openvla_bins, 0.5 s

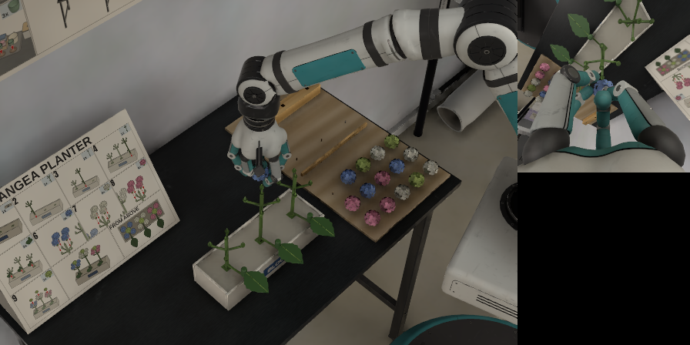R 2 0 1680, 1 65 76, -58 -61 53, 32, tips 0 -24 147, -11 4 126, 17 22 147, 12 -17 100, -25 -9 148. Base. Camera 1545, 0 -65 -76

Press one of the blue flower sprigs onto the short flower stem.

81 174 119 128 116 114 48 128 128 128 128 128 128 128 128 128 128 128 128 128 128 128 128 128 128
